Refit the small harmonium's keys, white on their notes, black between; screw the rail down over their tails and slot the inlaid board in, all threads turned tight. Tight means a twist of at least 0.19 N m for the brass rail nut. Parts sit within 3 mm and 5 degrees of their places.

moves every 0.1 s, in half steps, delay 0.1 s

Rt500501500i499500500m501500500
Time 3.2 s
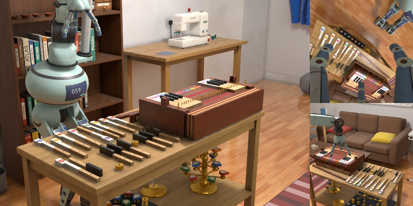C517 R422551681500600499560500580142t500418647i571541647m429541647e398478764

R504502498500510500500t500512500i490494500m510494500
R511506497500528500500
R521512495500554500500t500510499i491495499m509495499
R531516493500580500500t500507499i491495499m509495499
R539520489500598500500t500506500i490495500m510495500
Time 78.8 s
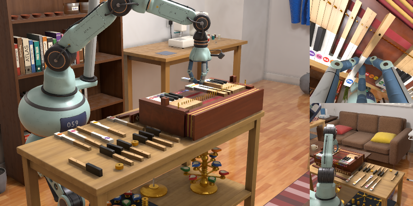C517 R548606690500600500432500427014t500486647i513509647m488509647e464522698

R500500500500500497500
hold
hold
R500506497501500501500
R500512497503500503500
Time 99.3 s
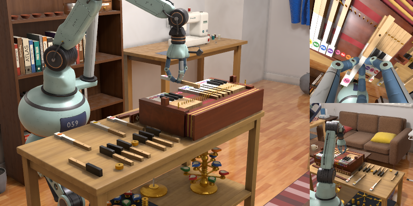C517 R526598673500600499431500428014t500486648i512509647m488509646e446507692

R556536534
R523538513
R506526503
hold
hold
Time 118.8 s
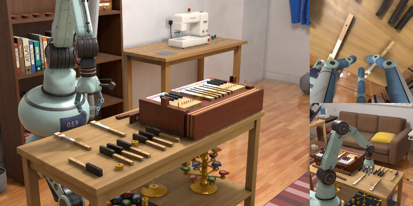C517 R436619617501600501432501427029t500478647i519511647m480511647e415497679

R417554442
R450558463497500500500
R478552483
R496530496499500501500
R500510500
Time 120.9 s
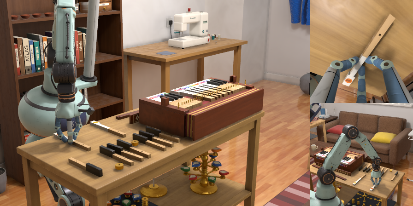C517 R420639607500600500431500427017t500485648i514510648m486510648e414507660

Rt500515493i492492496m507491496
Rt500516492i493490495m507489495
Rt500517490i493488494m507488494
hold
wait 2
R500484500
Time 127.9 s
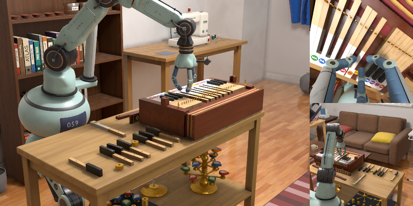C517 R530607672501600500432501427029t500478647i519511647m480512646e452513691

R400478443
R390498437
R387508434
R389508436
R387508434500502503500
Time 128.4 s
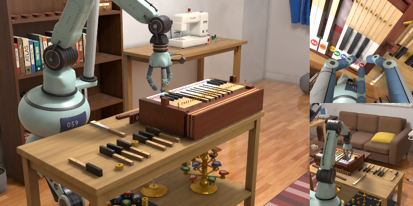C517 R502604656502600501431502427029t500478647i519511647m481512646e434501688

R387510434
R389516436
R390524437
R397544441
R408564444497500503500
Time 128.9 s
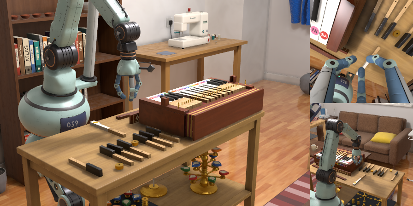C517 R472609639501600501431502428029t500478647i519511647m481512646e421496688

R428586457
R453598472
R476584484
R491560495
R497532500
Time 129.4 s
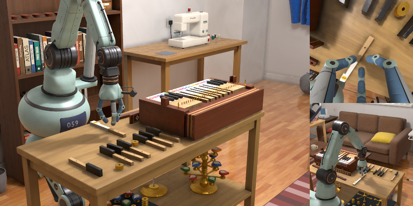C517 R457631631500600500431500428029t500478647i519511647m481512646e424501677

hold
hold
hold
hold
R501512501
R501524501500502500500
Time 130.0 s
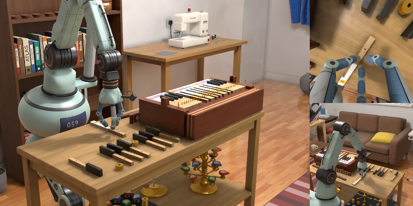C517 R457633631500600500431500428029t500478647i519511647m481512646e425503675

R503528500
R501526499
R500516500
hold
hold
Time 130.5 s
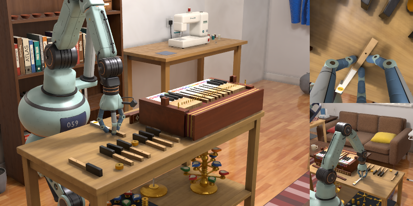C517 R457639631500600500430500428029t500478647i519511647m481512646e428506672

hold
Rt500510500i494497500m506496500
hold
Rt500508500
Rt500511498i495495499m505496499
Rt500515496i493492498m507493499
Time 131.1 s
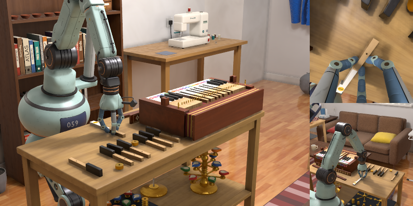C517 R457639631500600500430500428020t500483648i515511648m484510647e428505672

Rt500518493i492490496m509491497
Rt500520490i491487494m510488495
Rt500521487i491485492m509485492
Ri493484493m506484493
hold
hold
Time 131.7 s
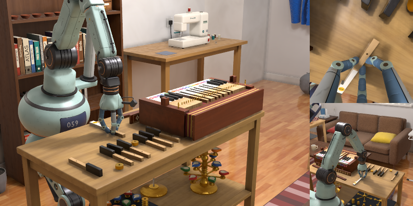C517 R457639631500600500430500428016t500486648i514510648m487510648e428505672

hold
R500484500
R500464500
R504434501
R512412505
R529398513
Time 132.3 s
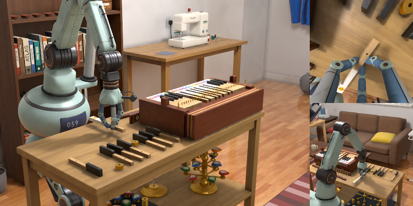C517 R458631631500600500430500428016t500485648i514510648m487510648e425502676

R548396519
R571412526
R587430532
R601446537
R609460541501498499500
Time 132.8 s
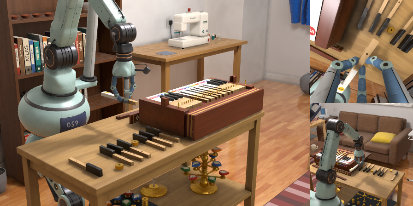C517 R473607637500600499430499428016t500485648i514510648m487510648e420496687

R610476542
R613486542
R616492544
R616494544
R614494543
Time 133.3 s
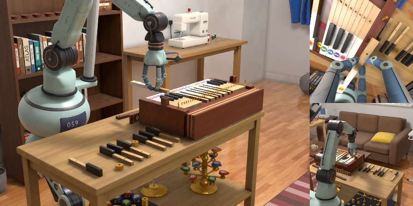C517 R506599649500600500431500428016t500485648i514510648m487510648e437504686

R612496543500498497500
R606508541
R594522536
R556534521
R523538507
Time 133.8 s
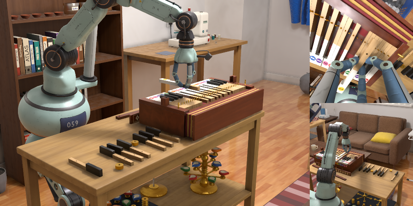C517 R532601659500600500432500427016t500485648i514510648m487510648e453515686

R504524501
R500510500
hold
hold
R500502500491500508500
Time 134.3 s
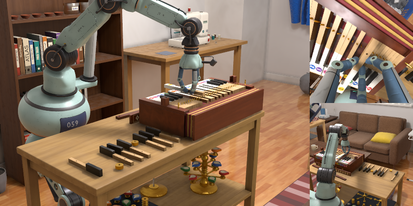C517 R536606660501600500431500427016t500485648i514510648m487510648e456518686

R501506501480500514500
R504510504475500516500
R503512503477500514500
R501512501485500508500
R500510500
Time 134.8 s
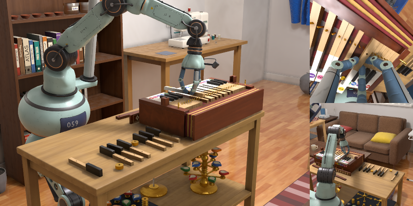C517 R536608660490598484432482429016t500485648i514510648m487510648e461522689

R500508503
R502504504
R504500504
R503498503
R500494500510500495500
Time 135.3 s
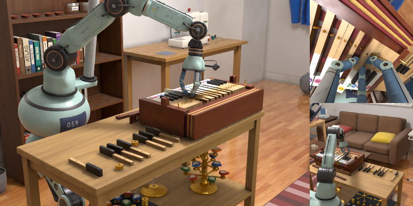C517 R536610660489598482433479429016t500485648i514510648m487510648e462523690

R497490495519500490500
R494488492525500487500
R495490493525500487500
R498492496516500491500
hold
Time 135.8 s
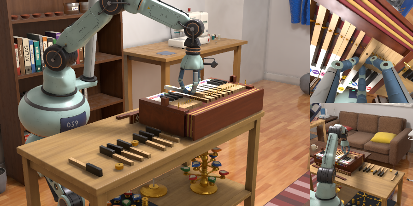C517 R536607660499600499432498427016t500485648i514510648m487510648e457520686

hold
hold
R500502500
hold
R500506500
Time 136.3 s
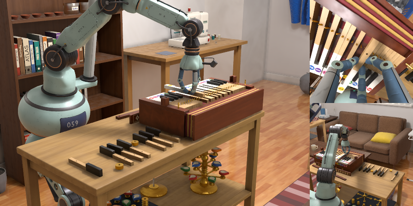C517 R536607660499600500432500427016t500485648i514510648m487510648e457519685

R500510500
R500514500
R500514500
R500512500
R500510500
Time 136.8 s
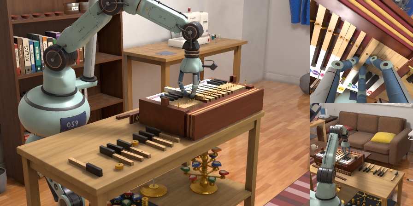C517 R536610660499600500432500427016t500485648i514510648m487510648e458520685

R500508500
R500506500
R500504500
hold
hold
Rt500490499i509505500m492505499
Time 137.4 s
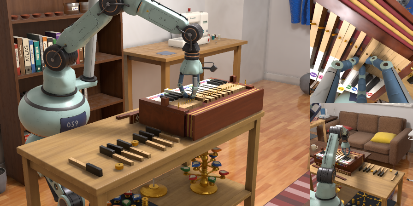C517 R536612660499600500432500427016t500485648i514510647m487510648e458521685

Rt500489498i508504499
Rt500489498i508505499m492505499
Rt500495500i506504500m490506500
Rt500502501i502502501m486508502
Rt500505502i501500503m484508504
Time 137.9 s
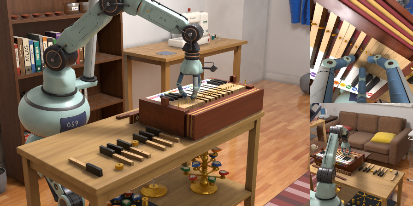C517 R536612660499600500432500427033t500474646i521514646m482513645e458521685

Rt500505501i498497502m488505504
Ri497495502m492503504
Ri498494501m495500503
Ri500495501m497499503
Ri501500499m498498503
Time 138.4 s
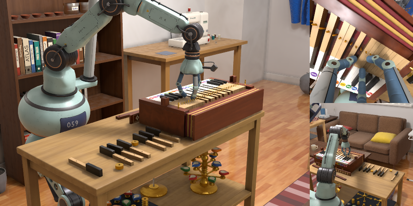C517 R536611660499600500432500427028t500479648i518510649m481514646e458521685

Ri501503499m498498503
R500502503t500500499i499501498m501497500
R499484501m500497499
R496464496
R476448473
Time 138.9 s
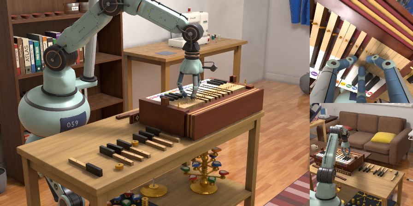C517 R536609660499600500432500427025t500480647i518511647m483510647e457519685

R454444446499500501500m500501500
R435464426497498503500
R424486414496496504500
R420498410496496504500
R420500407495496503500
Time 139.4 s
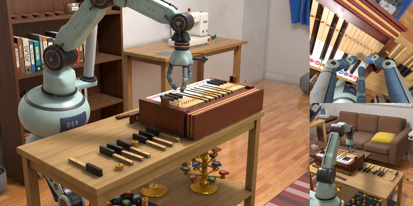C517 R522600645498600499433498426025t500479647i518511647m483510646e448513681

R420502407495496503500
R418500408
R418502408496496504500
R421502408
R421504411495496503500
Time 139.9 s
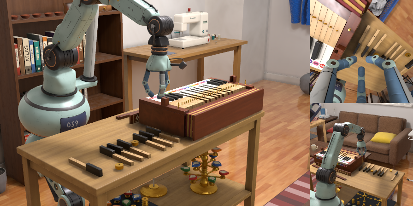C517 R500600620496600495436493424025t500479647i518511647m483510646e439510674

R420508410495496503500
R420520410496496504500
R423534412496496504500
R432554420495498503500
R442572432496498502500
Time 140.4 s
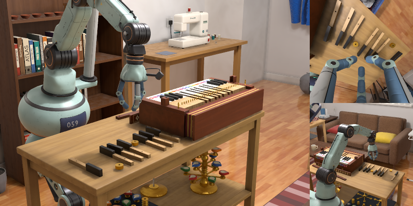C517 R477605595493599492439489422025t500479647i518511647m483510646e433512665

R456590450496498502500
R473596468
R486580485
R496554496
R500526500
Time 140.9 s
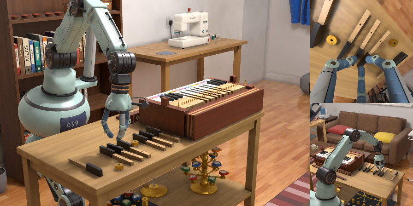C517 R467627583492599489440487421025t500479647i518511647m483510646e433521654

hold
hold
hold
hold
R500502500505500497500
R500506500511500494500
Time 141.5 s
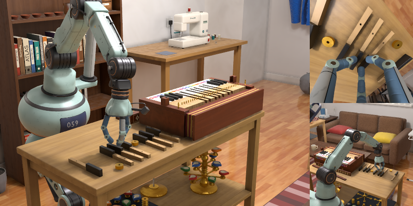C517 R467630583492599489440487421025t500479647i518511647m483510646e434522653

R501514499515502489500
R501522499516502488500
R500526500
R500524500503500497500
R500514500
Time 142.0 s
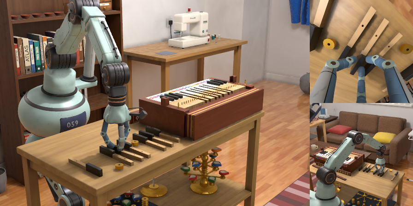C517 R467635583500600500438499421025t500479647i518511647m483510646e433527649

hold
hold
hold
Rt500509500i496497499m504498500
hold
Ri497498500m503498500
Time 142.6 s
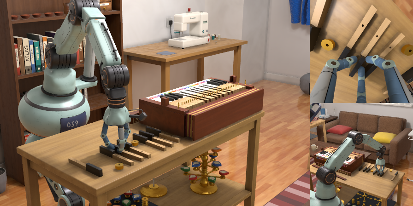C517 R467636583500600500438500421020t500483647i516510647m484510647e433527648

Rt500508499i496496500m504496500
Rt500511497i494494499m505494499
Rt500514495i492492498m506492498
R500502500t500516493i492490496m506490497
Rt500517491i492488494m507489495
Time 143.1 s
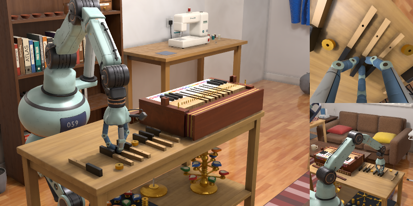C517 R467636583500600500438500421016t500486649i514510648m486510648e433527648

Rt500518488i495488494m506488494
hold
hold
hold
R500482500
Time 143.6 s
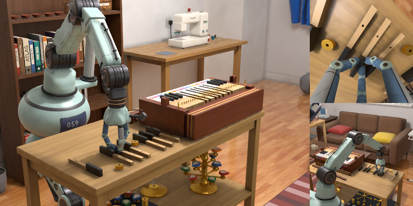C517 R467637583500600500438500421015t500486647i513510647m487509647e433527648

R501460501
R508430512
R518408524
R535406550501502501500
R552418573
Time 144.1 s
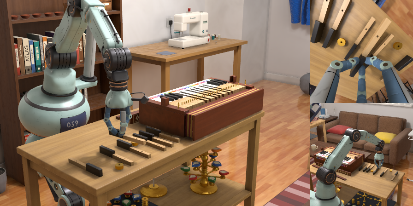C517 R470620587500600499438500421015t500487647i513510647m487509647e431520654

R566436588503504503500
R568450595
R572458599503502503500
R572464602503502503500
R574466601503504503500
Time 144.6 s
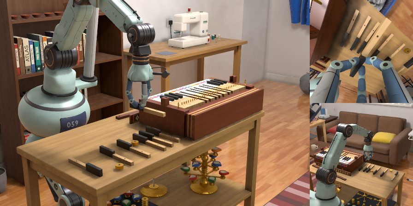C517 R488605612498600501436499423015t500487647i513510647m487509647e434510669

R574464601
R574466601503504500500
R572464602503504500500
R572466602503504503500
R574466601
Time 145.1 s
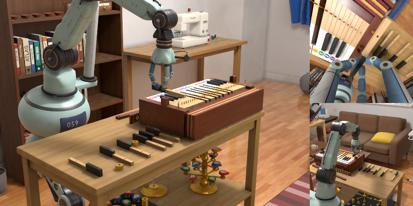C517 R508595640497600503434500425015t500487647i513510647m487509647e439507680

R575472602504502501500
R572484599
R563518588503502500500
R552548573501504501500
R531560544
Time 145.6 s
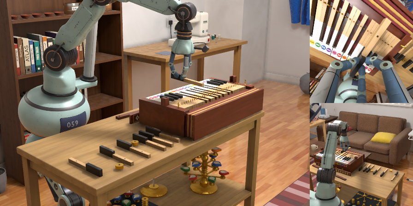C517 R528593666495600505432500427015t500487647i513510647m487509647e449511688

R512550516
R501530501
hold
hold
hold
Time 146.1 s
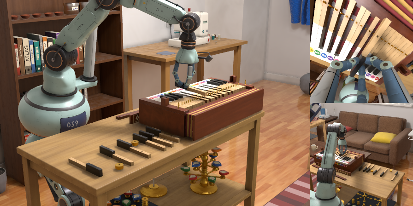C517 R531602669495600505431500427015t500487647i513510647m487509647e454515689

R501504501497498503500
R501510501496498507500
R501514501497498506500
R503514500
R500512500
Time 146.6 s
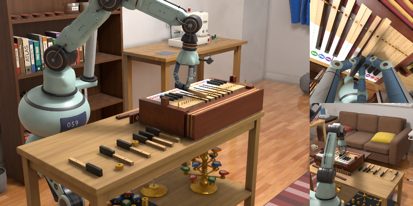C517 R531604670491600503433496426015t500487647i513510647m487509647e456517689

R500510500
R500508500500502500500
R500508500500504500500
R500508500500500500500
R500510500500496500500
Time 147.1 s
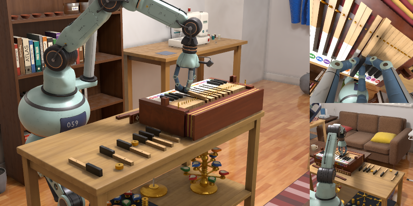C517 R531607670491600503431496427015t500487647i513509647m487509647e456517689

R500512500
R499514501499502499500
R497516500496502496500
R497516500493498493500
R499510501495496493500
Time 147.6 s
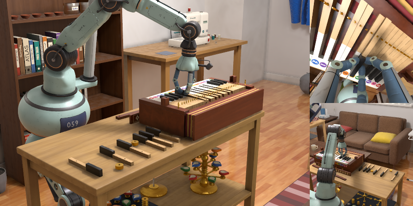C517 R531611670493600501432496427015t500487647i513509647m487509647e456517689

hold
hold
Rt500501500i500498500m500499500
Ri500499500
Rt500499500i501500500m499500500
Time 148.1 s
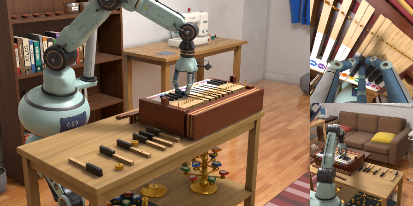C517 R531611670496600500433497426016t500485647i513510647m486510647e455516689

Rt500498499i503501500m497501500
Rt500496499i505502500m496502500
Rt500495499i506502499m495502499
Ri503500499m497500499
Rt500498500
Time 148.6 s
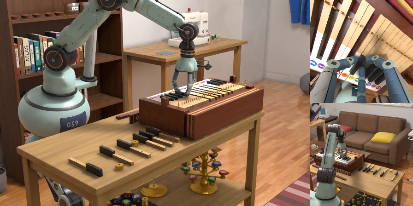C517 R531611670495600500433497426026t500480647i518512647m482512647e455516689

Ri500499500m500499500
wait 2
R499484499t500503499i497498499m503498499
R492466491t500506498i493495497m507496497
R472460462504500496500t500502499i498498499m502499499
R452464430509498490500t500498501i502501501m498501501
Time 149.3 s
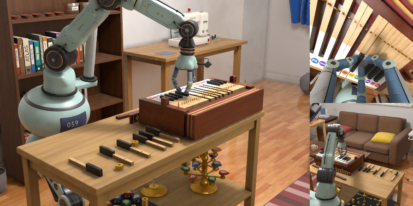C517 R529607668496600500433497426018t500482645i514508645m486508645e452513688

R438470410512498487500
R431474403513498488500
R431478401513498488500
R431486401512498487500
R434506403512496487500
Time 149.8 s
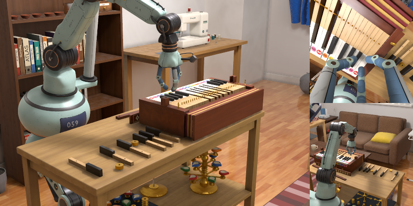C517 R512599643508599511435514425025t500480647i517510646m483510646e437506679

R438530410512496489500
R451566429509498492500
R469596454505500494500
R486606477503500497500
R495604493
